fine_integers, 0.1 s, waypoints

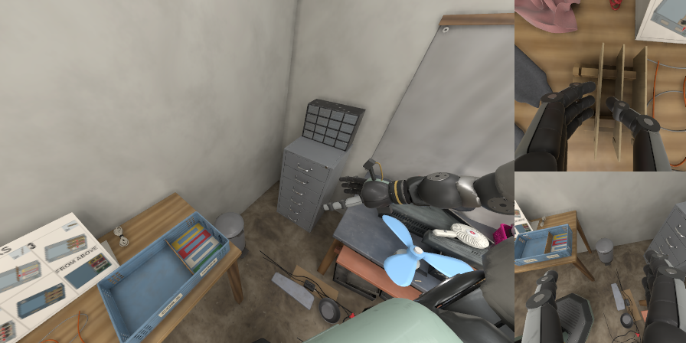R 401 -394 406, 68 38 -63, 43 -90 -8, 126, tips 0 -75 145, 23 74 147, 0 74 147, -23 74 147. L 244 794 78, 42 25 -87, 50 -87 -1, 15, tips 0 17 145, 23 -15 146, 0 -16 146, -23 -16 146. Base. Camera 132 -28 815, 73 -25 -64, -33 -94 0
40083,-39382,40599,-25622,-5359,-11978,12610,0,-7530,14509,2303,7363,14674,0,7364,14674,-2303,7363,14674,24447,79416,7795,-28130,-7512,-7291,1524,0,1735,14455,2303,-1545,14638,0,-1559,14640,-2303,-1624,14639,0,0,0

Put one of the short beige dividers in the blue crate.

39999,-39308,40650,-25612,-5362,-11996,12610,0,-7528,14510,2303,7360,14675,0,7360,14675,-2303,7360,14675,24447,79416,5395,-28138,-7506,-7315,1509,0,1679,14443,2303,-1610,14637,0,-1595,14630,-2303,-1579,14626,27,-92,-7
